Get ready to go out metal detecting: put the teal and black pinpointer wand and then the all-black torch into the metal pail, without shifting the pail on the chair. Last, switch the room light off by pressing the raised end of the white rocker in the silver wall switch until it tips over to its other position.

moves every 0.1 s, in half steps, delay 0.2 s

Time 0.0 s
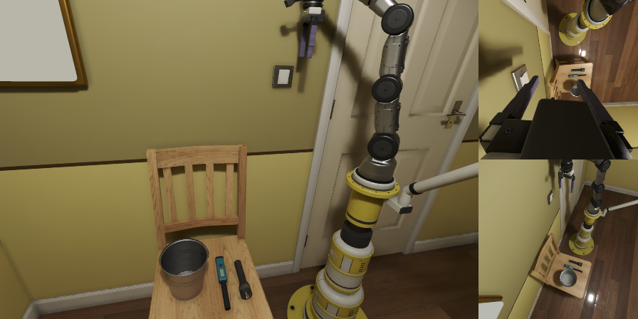C526 R561511487500600500505500400080e614483450

hold
R494510497501498501500
R488524490501496504500
R476542481503494509500
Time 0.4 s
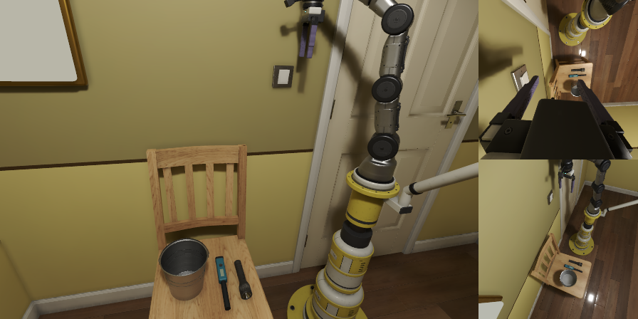C526 R561512487499600500505501400080e615483450

R463562472507490513500
R454576469509486519500
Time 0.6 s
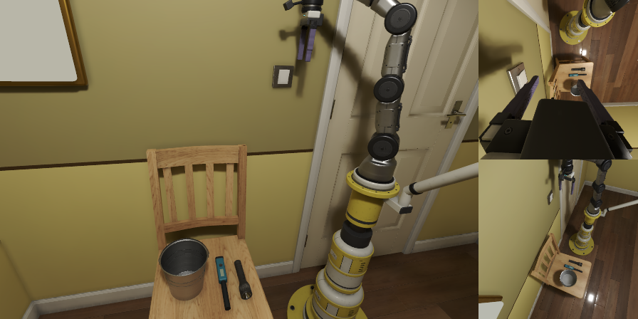C526 R559515485497600501507501400080e616483449

R450582465511482526500
R449584463512480530500
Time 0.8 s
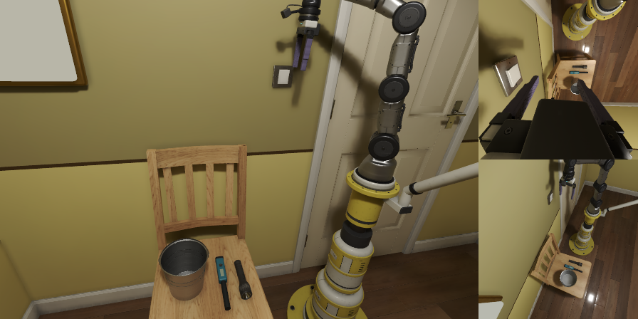C526 R554523482492600504511505401080e619482446

R447584465511478531500
R446582463510476534500
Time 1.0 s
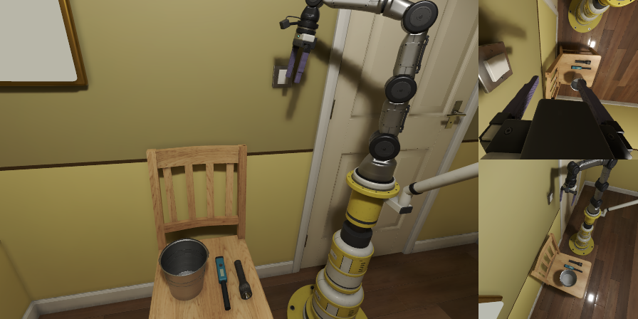C526 R547534477479597508519512403080e627482442

R444582462510476534497
R446582460510476534500
